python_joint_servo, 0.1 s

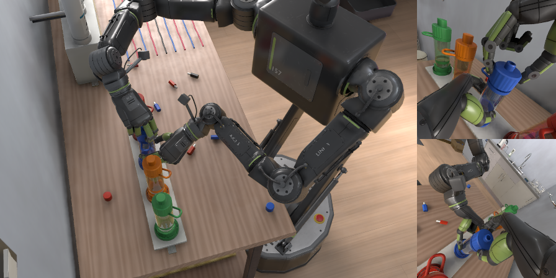R joints 79 58 -74 98 113 -74 -50, 455 -209 177, 0 -1 -100, 5 100 -1, 41, tips 15 18 124, 24 75 125, 6 74 125, -10 40 63, -21 40 57. L joints 52 -3 -91 93 -10 -81 149, 454 -208 79, 42 -71 -56, -86 -50 0, 41, tips 13 -17 124, 24 -73 125, 6 -74 126, -10 -43 56, -22 -42 51. Torso joints 406. Base. Camera 810 429 1120, -40 -42 -81, -73 68 0
right.servo_j([1.384, 1.004, -1.283, 1.702, 1.966, -1.289, -0.880])
right.gripper.move(0.041)
right.move_thumb(0.015, 0.018, 0.124)
right.move_index(0.024, 0.075, 0.125)
right.move_middle(0.006, 0.074, 0.125)
right.move_ring(-0.010, 0.040, 0.063)
right.move_little(-0.021, 0.040, 0.057)
left.servo_j([0.912, -0.059, -1.581, 1.627, -0.175, -1.416, 2.602])
left.gripper.move(0.041)
left.move_thumb(0.013, -0.017, 0.124)
left.move_index(0.024, -0.073, 0.125)
left.move_middle(0.006, -0.074, 0.126)
left.move_ring(-0.010, -0.043, 0.056)
left.move_little(-0.022, -0.042, 0.051)
torso.move(0.406)
base.move(0.000, 0.000, 0.000)

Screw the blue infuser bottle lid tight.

right.servo_j([1.383, 1.110, -1.307, 1.897, 1.741, -1.077, -0.369])
right.gripper.move(0.027)
right.move_thumb(0.018, 0.049, 0.116)
right.move_index(0.022, 0.057, 0.121)
right.move_middle(0.006, 0.059, 0.120)
right.move_ring(-0.010, 0.040, 0.061)
right.move_little(-0.021, 0.040, 0.055)
left.servo_j([0.912, -0.058, -1.580, 1.626, -0.175, -1.414, 2.603])
left.gripper.move(0.027)
left.move_thumb(0.016, -0.041, 0.119)
left.move_index(0.022, -0.062, 0.123)
left.move_middle(0.006, -0.062, 0.122)
left.move_ring(-0.010, -0.043, 0.055)
